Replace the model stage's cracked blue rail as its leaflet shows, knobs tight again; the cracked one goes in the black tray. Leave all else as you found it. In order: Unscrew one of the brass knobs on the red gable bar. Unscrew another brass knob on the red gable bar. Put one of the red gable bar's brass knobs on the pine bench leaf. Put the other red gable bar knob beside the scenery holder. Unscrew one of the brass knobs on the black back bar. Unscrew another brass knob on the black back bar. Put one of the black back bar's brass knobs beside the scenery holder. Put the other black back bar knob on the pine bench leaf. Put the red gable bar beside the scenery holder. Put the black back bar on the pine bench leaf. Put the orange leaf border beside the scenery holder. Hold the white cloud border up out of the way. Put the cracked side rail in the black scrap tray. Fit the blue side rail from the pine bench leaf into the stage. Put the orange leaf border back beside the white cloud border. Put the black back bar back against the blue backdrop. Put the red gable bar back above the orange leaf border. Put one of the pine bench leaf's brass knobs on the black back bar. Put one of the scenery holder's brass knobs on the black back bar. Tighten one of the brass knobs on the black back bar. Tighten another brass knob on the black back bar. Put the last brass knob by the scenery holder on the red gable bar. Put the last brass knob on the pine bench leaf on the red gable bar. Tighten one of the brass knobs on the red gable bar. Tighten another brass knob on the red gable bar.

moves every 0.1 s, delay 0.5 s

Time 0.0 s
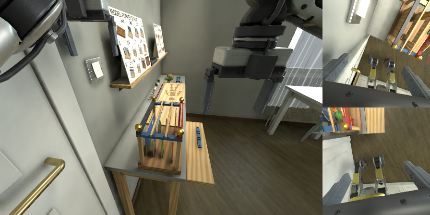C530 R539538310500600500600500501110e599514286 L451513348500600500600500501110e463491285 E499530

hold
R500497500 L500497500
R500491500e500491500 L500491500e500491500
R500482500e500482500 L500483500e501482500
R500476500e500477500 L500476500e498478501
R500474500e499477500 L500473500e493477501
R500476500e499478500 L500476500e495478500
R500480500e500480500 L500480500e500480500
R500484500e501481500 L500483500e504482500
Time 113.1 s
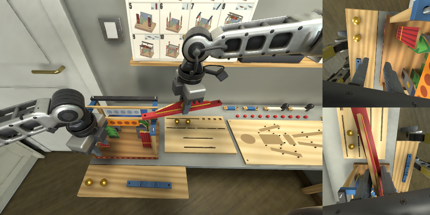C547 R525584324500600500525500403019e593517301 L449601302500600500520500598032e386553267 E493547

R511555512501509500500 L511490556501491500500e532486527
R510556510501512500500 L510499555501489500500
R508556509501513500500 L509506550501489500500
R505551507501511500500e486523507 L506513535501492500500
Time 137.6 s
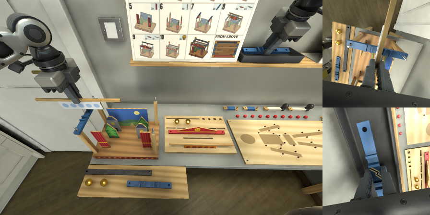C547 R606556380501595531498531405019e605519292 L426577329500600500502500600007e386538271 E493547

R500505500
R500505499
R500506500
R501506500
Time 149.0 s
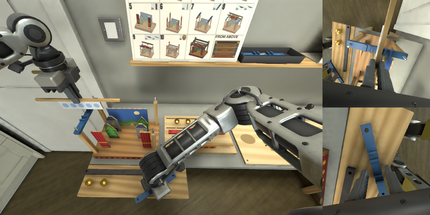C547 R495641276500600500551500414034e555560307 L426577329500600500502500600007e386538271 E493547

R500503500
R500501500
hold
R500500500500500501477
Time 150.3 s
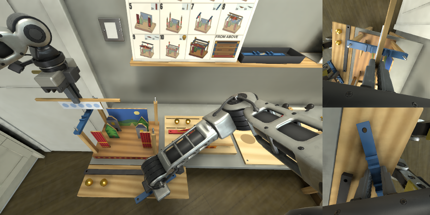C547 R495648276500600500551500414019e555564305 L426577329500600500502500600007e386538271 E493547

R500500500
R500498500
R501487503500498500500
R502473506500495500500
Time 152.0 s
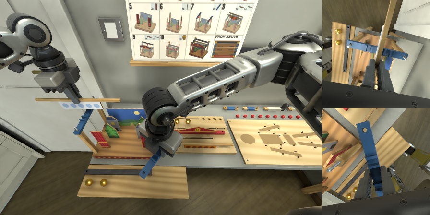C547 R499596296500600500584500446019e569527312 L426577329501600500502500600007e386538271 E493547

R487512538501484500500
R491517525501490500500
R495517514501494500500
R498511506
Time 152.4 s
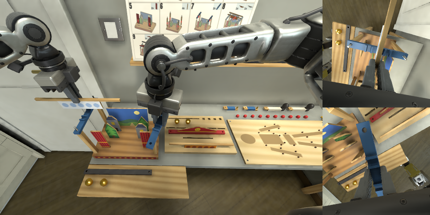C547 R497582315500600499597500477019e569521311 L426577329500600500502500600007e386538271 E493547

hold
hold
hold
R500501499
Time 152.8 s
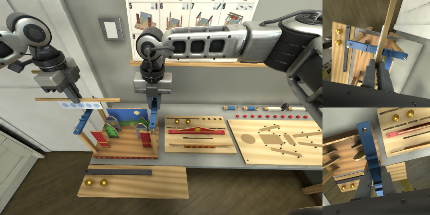C547 R493586329500600499600500498019e563525313 L426577329500600500502500600007e386538271 E493547

R500503499
R500504500
R500505500
R500506500
R500506500
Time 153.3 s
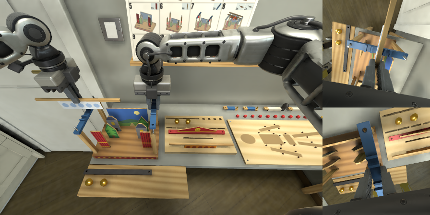C547 R493588330500600500600500499019e563526313 L426577329500600500502500600007e386538271 E493547

R500505500
R500505500
R500505500
R500505500
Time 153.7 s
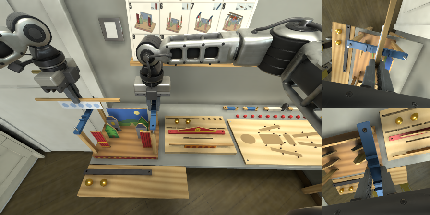C547 R493590330500600500600500499019e562527313 L426577329500600500502500600007e386538271 E493547

R500505500
R500506500
R500506500
R500505500
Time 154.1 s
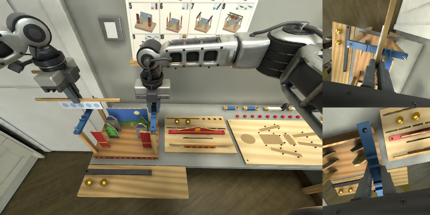C547 R493592330500600500600500499019e562528313 L426577329500600500502500600007e386538271 E493547

R500505500
R500505500
R500505500
R500505500
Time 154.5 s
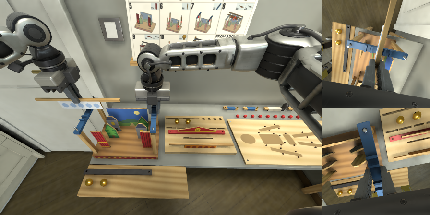C547 R493595330500600500600500499019e562529313 L426577329500600500502500600007e386538271 E493547

R500504500
hold
hold
R500500500
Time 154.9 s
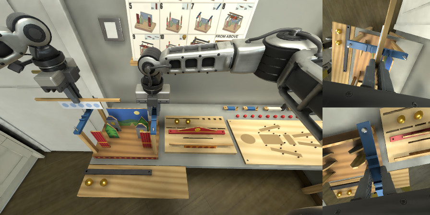C547 R493597330500600500600500499019e562531313 L426577329500600500502500600007e386538271 E493547

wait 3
R500501500500500500515
R500502500
R500502500
hold
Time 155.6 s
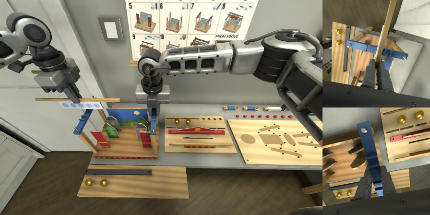C547 R493597330500600500600500499019e562531313 L426577329500600500502500600007e386538271 E493547

R500494500
R500479500
R507469499500505500488 L503497501
R522472496500516500500 L511489503500498500500
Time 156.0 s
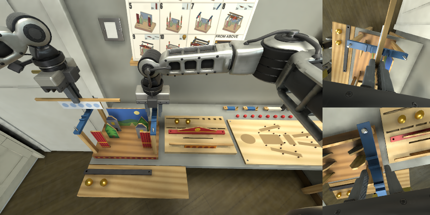C547 R493598330500600500600500499034e562531313 L426577329500600500502500600007e386538271 E493547

R536485493500526500500 L524486505
R545505491500533500500 L539494509500501500500
R548522491500536500500 L547507512500504500500
R546533491499535500500 L548520512500504501500
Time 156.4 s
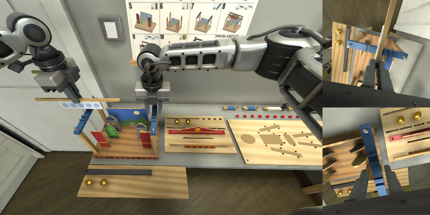C547 R494590329500600500600500496021e564527313 L427577329501600500502500600007e386538272 E493547

R542537490499534500500 L543528511
R540539490500534500500 L534531509500499500500
R539540490500535500500e530514481 L524529506500497499500e517512509
R539540489500537500500 L514524504e508508503
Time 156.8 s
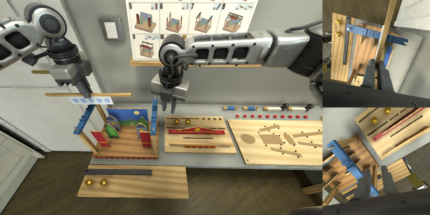C547 R512591326500600501587500451022e581527308 L442575333500600500503500600007e395537281 E493547

R537539490500536499500 L506517502501499500500
R532538490500532500500 L501509500
R525534493500525500500
R516528495500516500500
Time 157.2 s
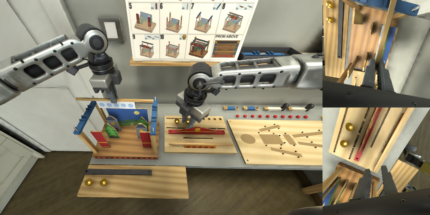C547 R530608321500600500551500414022e596534300 L457588337500600499502501600007e405543288 E493547

R508520498500508500500
R503510500
hold
hold
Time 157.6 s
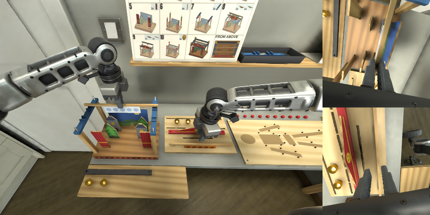C547 R544625317500600500506500400022e605541292 L459592337500600500501500600007e406545288 E493547

hold
hold
hold
L500502500
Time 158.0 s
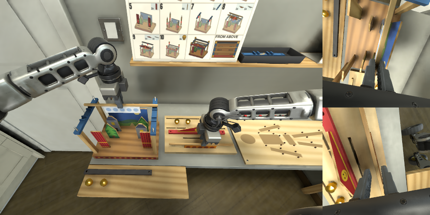C547 R546630317500600500499500400022e606543291 L459592337500600500501500600007e406545288 E493547

L500504500
L500505500
L500505500
L500505500
L500505500
L500504500
L500503500
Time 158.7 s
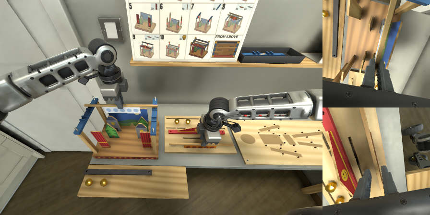C547 R546630317500600500499500400022e606543291 L459594337500600500501500600007e406546288 E493547

L500503500
L500500500500500500500
hold
hold
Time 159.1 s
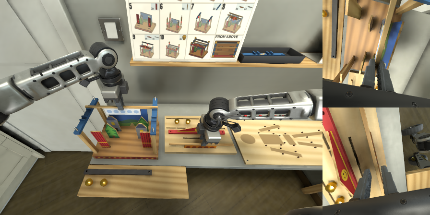C547 R546630317500600500499500400022e606543291 L459596337500600500501500600007e406547288 E493547

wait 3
R500501500 L500500500500500500515
R500507500
R499513500
R500515500
R500513500 L500498500
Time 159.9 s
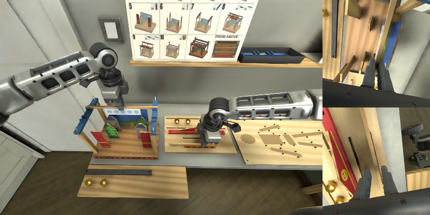C547 R546630317500600500499500400022e606543291 L459596337500600500501500600007e406547288 E493547

R500509499 L500485500
R500504500500500500478 L500471499500502500510
L497470488500515500500
R500500500 L494477477500529500500
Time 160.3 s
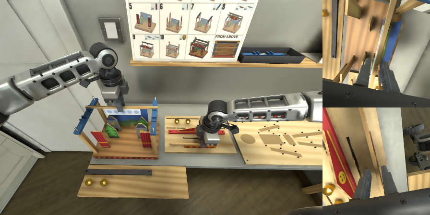C547 R546635317500600500499500400022e605545292 L459596337500600500501500600022e406547288 E493547

L493491470499539500500
L493504469499544501500
L494516469500546500500e481504484
R500498500 L495524470500546500500e483506484
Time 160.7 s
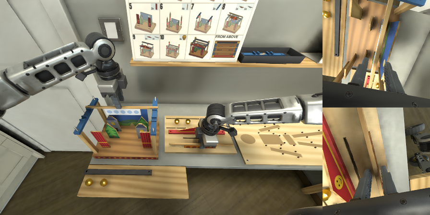C547 R546637317500600500499500400007e604547292 L458586335500600501511499599032e405543288 E493547

R500490500 L496529472499545500500e486509485
R500482500 L497531473499545500500
R500487500 L497532474500546500500
R500495500 L497533475500546500500
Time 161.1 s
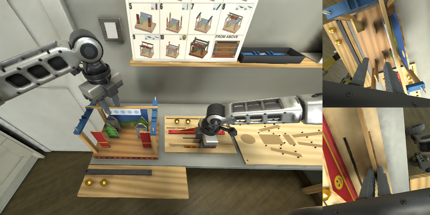C547 R546637317500600500499500400007e604547292 L455587322500600501568499573032e396543281 E493547

L497534477500546500500
L498533479500546500500
L499533481500546500500e496506492
L499533483500546500500e498504495
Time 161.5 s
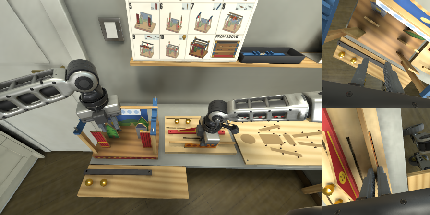C547 R546632317500600500499500400007e605544291 L454600310500600500599500512032e391547275 E493547

L499533484500546500500
L500533485500545500500
L500535486500544500500
L500535487500540500500
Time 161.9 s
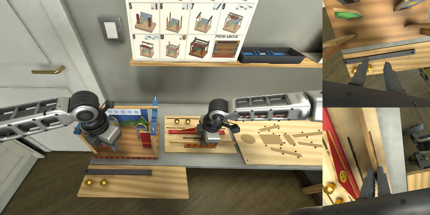C547 R546632317500600500499500400007e605544291 L453615300500600500584500445032e388552270 E493547

L500531491500529500500
L500524494500518500500
L500513498500509500500
L500504499
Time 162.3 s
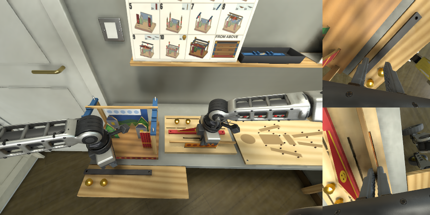C547 R546632317500600500499500400007e605544291 L453630294500600500530500405032e388555268 E493547

hold
hold
R499486500 L500507500
R497471500500502500500 L500515499
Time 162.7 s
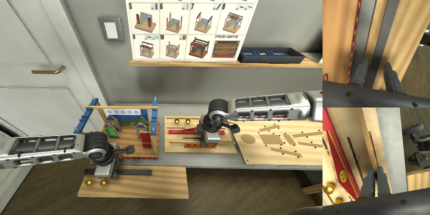C547 R546632317500600500499500400007e605544291 L453641291500600499499499400032e390559268 E493547

R493457501500504500500 L500516499
R491449501500506500500 L500514500501500500500
R489445501500507500500e500476503 L500509500
R486445501499507500500 L500504499500500500479
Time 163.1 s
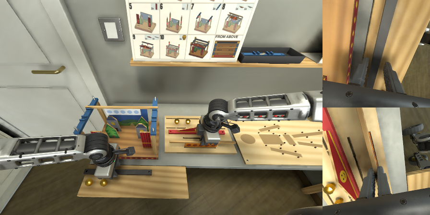C547 R546629317500600500499500400007e606543291 L453642291500600500499500400032e390559268 E493547

R479447501499507499500
R472452501500506499500
R465458502500505500500
R458463503499504500500
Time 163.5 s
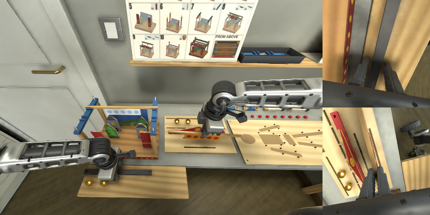C547 R542608317499600501490501400007e607535291 L453648290500600500499500400032e391562268 E493547

R452470503500503500500
R448476503e455484523 L500499501
R447480503e450485520 L500490500
R446484504e450488516 L500483500
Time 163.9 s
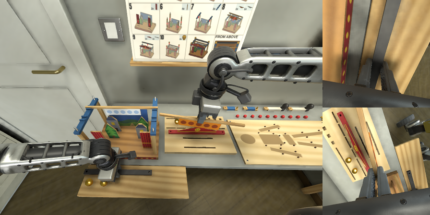C547 R533589318500600500482500402007e603529295 L453648290500600500498500400019e392562268 E493547

R444488504500499501500 L500487500
R444492503500498501500
R444498503500497500500
R444506504501495500500
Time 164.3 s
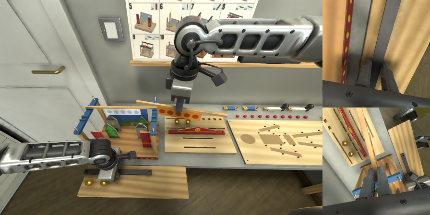C547 R508575319501600500478500402007e579520308 L453646290500600500499500400019e391562268 E493547

R448518504501492501500
R454529504501490501500
R464535504501490501500
R473536503500492501500
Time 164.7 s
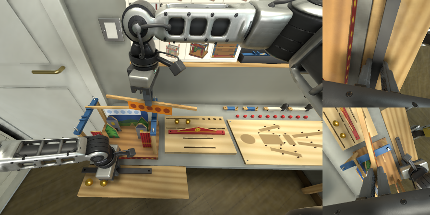C547 R484572321501600499481499402007e555518312 L453643290500600500499500400019e390560268 E493547

R484530502500495501500
R492523502501497501500
R498513502
hold
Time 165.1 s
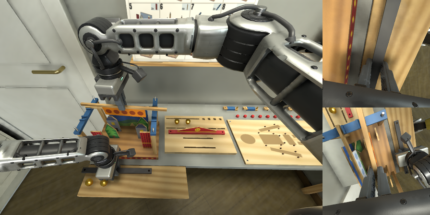C547 R463582322501600500494500400007e534524310 L453643290500600500499500400019e390560268 E493547

hold
hold
hold
R500502500
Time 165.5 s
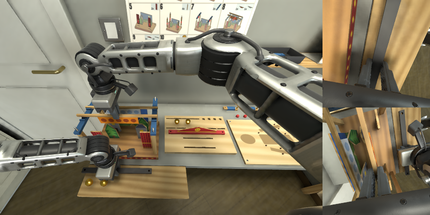C547 R459592323500600500499500400007e529530309 L453643290500600500499500400019e390560268 E493547

R500503500
R500504500
R500505500
R500505500
R500505500
R500505500
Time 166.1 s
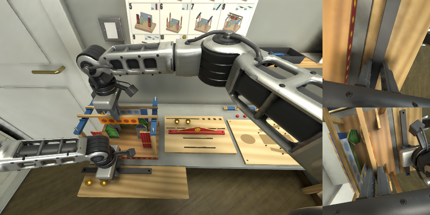C547 R459593323500600500499500400007e529530309 L453643290500600500499500400019e390560268 E493547

R500504500
R500502500
hold
hold
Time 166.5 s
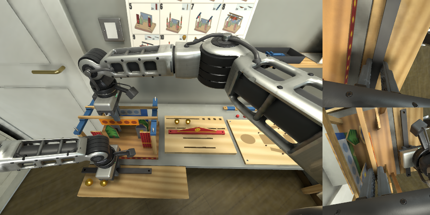C547 R459595323500600500499500400007e529531309 L453643290500600500499500400019e390560268 E493547

R500500500
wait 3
R500500500500500500515
R500501500
hold
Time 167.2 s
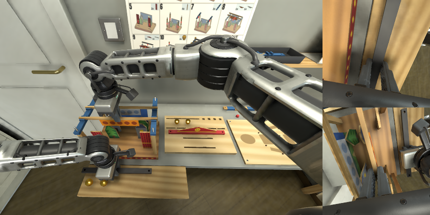C547 R459596323500600500499500400007e529532309 L453643290500600500499500400019e390560268 E493547

R501501500
R501494500
R500479500
R506468502500501499510 L500495500
R522468505499503499500 L499482502500502500500
R539477509499503500500 L499468505500504500500
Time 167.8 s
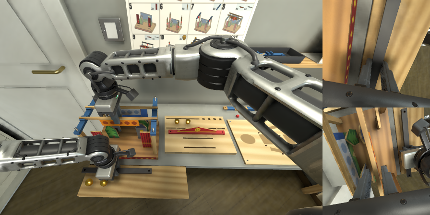C547 R459596323500600500499500400022e529532309 L453643290500600500499500400019e390560268 E493547

R551490511 L499455509500507500500
R556503511500499500500 L500447511500507500500
R556512510500497500500 L501444510
R556517510500495500500 L503444507499499500500
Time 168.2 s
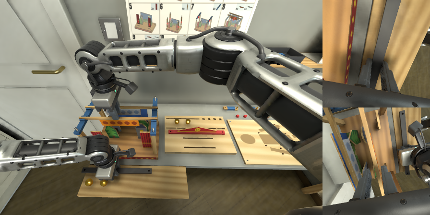C547 R461586323500600500498500400032e534526310 L453641290500600500498500400019e390559268 E493547

R555520510500495499500 L505444506499496500500e499474508
R554523509499496499500 L506445508500494501500e502472511
R552526508 L507448515500493501500
R551529507500499500500 L507454526499494500500
